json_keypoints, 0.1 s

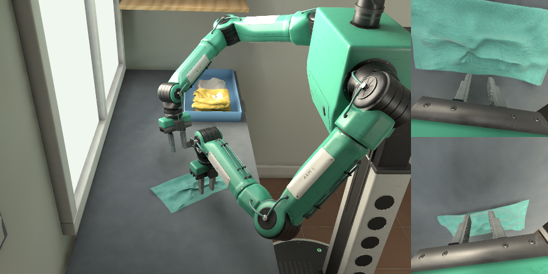R 569 -172 879, -14 24 -96, -87 -49 0, 35. L 468 -5 822, 0 0 -100, -87 -50 0, 32. Base. Camera 542 1113 1782, -5 -83 -55, -100 3 3
{"right": {"points": [586.1, -201.2, 994.1, 593.2, -158.8, 878.8, 545.5, -185.9, 878.9]}, "left": {"points": [468.8, -4.9, 941.6, 445.8, -17.6, 821.7, 490.6, 8.0, 821.5]}, "base": [0.0, 0.0, 0.000]}

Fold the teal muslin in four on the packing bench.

{"right": {"points": [586.1, -201.3, 994.0, 593.2, -159.0, 878.6, 545.5, -186.1, 878.8]}, "left": {"points": [468.2, -7.4, 938.8, 446.2, -19.8, 818.6, 490.8, 6.2, 818.9]}}
